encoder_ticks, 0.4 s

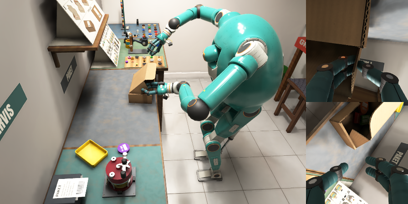R joints 41 82 -31 130 58 -45 10, 490 -217 192, 61 42 -67, 31 65 70, 33, tips 0 -26 146, 12 24 147, -12 24 146. L joints 61 47 -84 117 -31 -73 16, 525 70 103, 95 -23 -22, 21 97 -8, 0, tips 0 7 145, 12 -7 146, -12 -8 146. Torso joints 454. Base. Camera 448 1083 838, 2 -77 -63, -100 -3 0
2512,2984,1694,3525,2713,1541,2159,33,0,-26,146,12,24,147,-12,24,146,2747,2578,1097,3379,1700,1217,2228,0,0,7,145,12,-7,146,-12,-8,146,454,0,0,2048

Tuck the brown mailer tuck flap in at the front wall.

2748,2844,1634,3496,2789,1179,2429,33,0,-26,146,12,24,147,-12,24,146,2746,2577,1094,3374,1702,1220,2228,0,0,-13,134,12,11,137,-12,11,136,455,0,0,2048
